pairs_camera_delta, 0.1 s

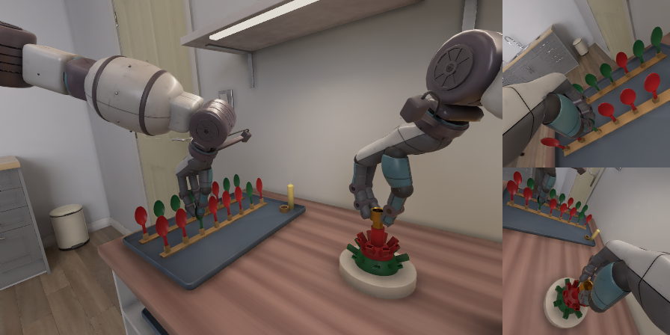R 232 81 441, 7 97 23, -30 -20 93, 16, tips 22 41 152, 34 78 154, 8 78 154. L -141 108 645, 5 98 21, 76 10 -64, 0, tips 22 -49 153, 34 -63 155, 9 -63 155. Base. Camera 323, -7 -97 -23

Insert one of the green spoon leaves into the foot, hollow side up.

R: position x=+0 y=-5 z=-1 rotation rx=-0.1 ry=+0.0 rz=+0.0 grip=-15 thumb thumb_x=+2 thumb_y=+25 thumb_z=-9 index index_x=-2 index_y=-15 index_z=-5 middle middle_x=+0 middle_y=-12 middle_z=-5 | L: position x=+0 y=+0 z=+0 grip=+1 thumb thumb_x=+1 thumb_y=-12 thumb_z=-4 index index_x=-2 index_y=+6 index_z=-2 middle middle_x=-1 middle_y=+7 middle_z=-3
